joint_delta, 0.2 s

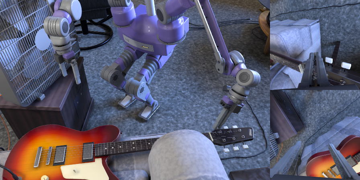R joints -24 34 93 -5 78 24, 536 70 200, 0 0 -100, 0 100 0, 80. L joints 66 48 141 44 81 -22, 273 652 33, 50 -13 -85, -62 63 -47, 6. Torso joints 73. Camera 962 802 828, -56 -49 -67, -63 78 -4

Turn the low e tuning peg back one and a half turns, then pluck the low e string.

L504509504517510499512
